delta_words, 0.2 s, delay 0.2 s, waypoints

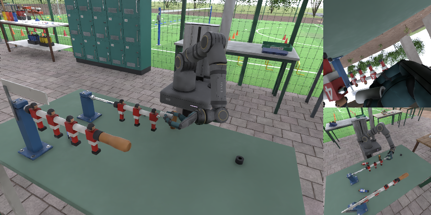R 36 410 668, -91 -20 36, -40 22 -89, 14, tips 12 23 104, 17 50 105, 3 47 105. Base. Camera 560, 2 48 87, 100 -3 0

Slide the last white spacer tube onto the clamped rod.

R right 8 down 25 away 11 tipaway 3 cw 1 tipleft 2 close 13t501512497i500491497m500497499 B501501499
